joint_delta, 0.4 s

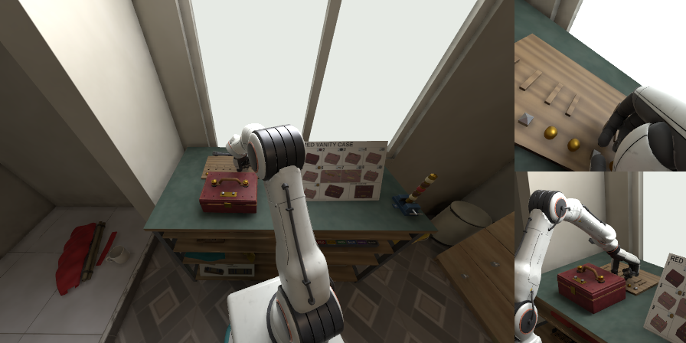R joints -2 32 94 -40 31 42, 753 -1 24, -6 2 -100, 92 -38 -6, 4, tips 25 48 155, 25 85 157, 9 62 105, -14 57 94, -31 55 84. Torso joints 496. Base. Camera 22 132 709, 70 -22 -68, -30 -95 0

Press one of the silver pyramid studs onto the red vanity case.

R500507503491490515501i500499500m500500500r500500499l500500500
